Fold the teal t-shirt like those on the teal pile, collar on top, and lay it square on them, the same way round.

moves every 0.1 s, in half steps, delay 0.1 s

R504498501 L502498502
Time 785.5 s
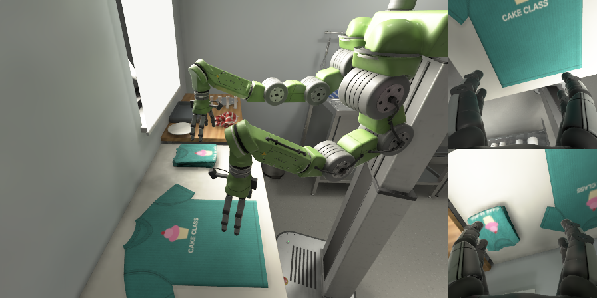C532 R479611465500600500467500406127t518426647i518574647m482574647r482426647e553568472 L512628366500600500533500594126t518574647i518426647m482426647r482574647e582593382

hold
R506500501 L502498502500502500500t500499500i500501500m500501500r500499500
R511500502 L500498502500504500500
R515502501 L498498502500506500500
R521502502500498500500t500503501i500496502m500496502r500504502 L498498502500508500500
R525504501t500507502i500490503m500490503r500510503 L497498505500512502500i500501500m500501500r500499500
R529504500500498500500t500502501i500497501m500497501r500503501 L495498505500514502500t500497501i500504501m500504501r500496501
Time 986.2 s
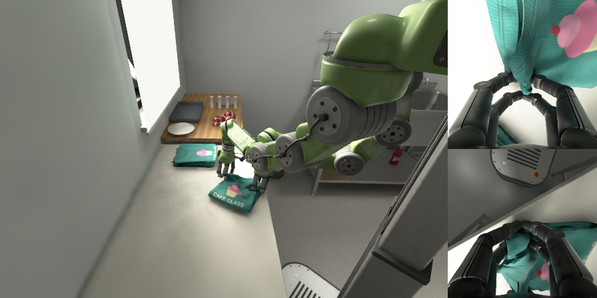C532 R543673438492599487454484413000t518492647i518506647m482514646r482486646e620617420 L504673460493599486454484413008t518514645i518490644m482496642r482505642e538601398

Rt500506499
R502502498t500505498i500494497m500498499r500503499
Rt500517491i500476487m500480492r500520492
Rt500527484i500463474m500467482r500534481
Rt500531478i500457466m500461474r500539474
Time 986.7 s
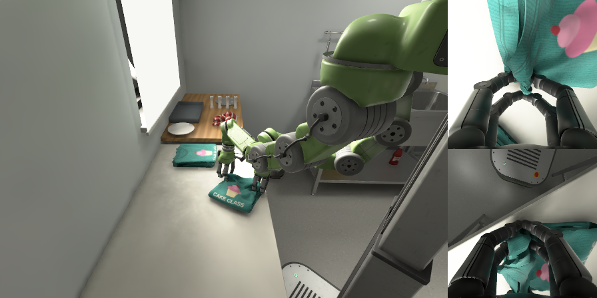C532 R543673438492599487454484413000t518494647i518505648m482512645r482489645e620617420 L504673460493599486454484413008t518514645i518490644m482496642r482505642e538601398

Rt500531479m500462475r500537475
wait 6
R502498498 L500498498
R502494498 L500492498502500500500
R500484498502500498500 L500484498
R499476496503500497500 L499476496504500499500
R499470496503500497500 L499470496503500497500
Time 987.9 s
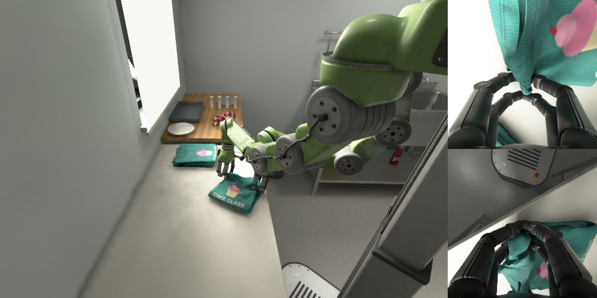C532 R543671438493599487453485413000t518496647i518505648m482511645r482490645e620617420 L504671460493599487454485413007t518513645i518490644m482496642r482505642e538601398

R501468494503500497500 L501466496505500497500i500535478
R499466496504500499500 L501466496
R499466496504500499500 L499466494504500499500
R499466496503500497500 L499466496503500497500
R499468494505500497500 L499466496503500497500
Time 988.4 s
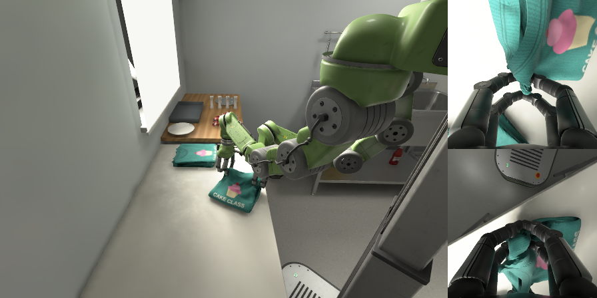C532 R543662437495599491453489412000t518496647i518505648m482511645r482490645e618615420 L503662460495600491453490412007t518513645i518490644m482496642r482505642e538602394

R499470494 L499468496503500497500
R499472496503500497500 L499470496
R500478498 L501480496502500500500
R500486498 L502486498502500500500
hold
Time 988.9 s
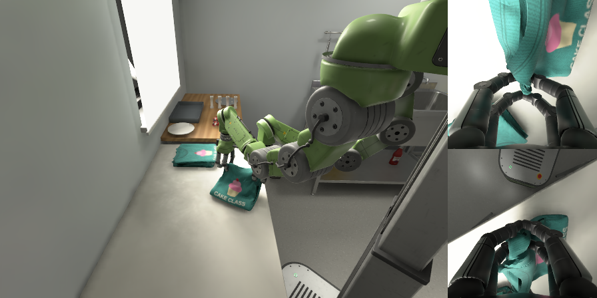C532 R542656437496600493453493412000t518496647i518505648m482511645r482490645e616613420 L503656459496600494453493412007t518513645i518490644m482496642r482505642e538602393

R502498498
hold
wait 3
R502496498 L502496498
R502486498e498488500 L500486498e498486502
R502472500e498472500 L500470498e498470502
